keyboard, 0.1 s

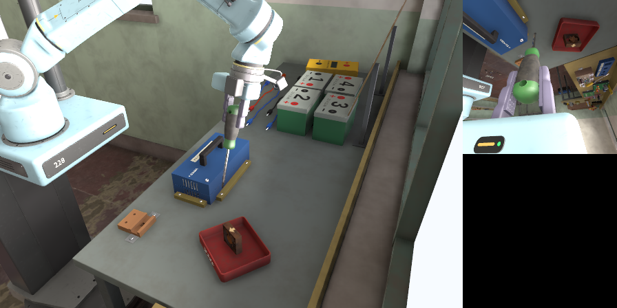R 1 365 660, -20 96 -21, 71 0 -71, 29. Camera 582, -2 56 83, 100 4 0

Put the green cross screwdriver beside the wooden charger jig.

> f15 x9
